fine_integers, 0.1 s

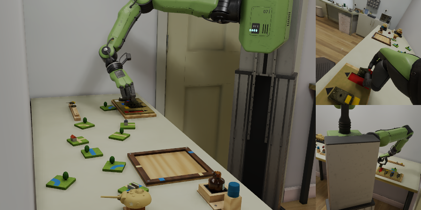R 355 -439 64, -17 22 -96, 67 74 5, 6, tips 18 31 107, 18 60 108, 6 44 64, -10 43 57. Base. Camera 1634 300 463, -87 -42 -27, -44 90 3
35472,-43932,6418,-10330,-27052,-2070,602,1809,3126,10700,1815,6046,10805,645,4409,6433,-1003,4278,5685,0,0,0

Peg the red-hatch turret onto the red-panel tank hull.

35581,-44128,6197,-10392,-27045,-1909,0,1709,3526,10500,1897,5624,10593,645,4509,6333,-1001,4281,5676,-3,0,1
